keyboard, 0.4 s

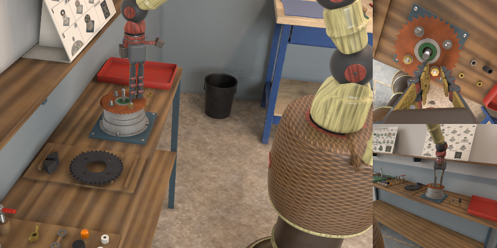R -135 674 1238, -1 100 1, -35 -1 94, 24. Base. Camera 800, 3 54 84, 100 -6 0

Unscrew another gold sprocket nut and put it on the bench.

> w1 e48
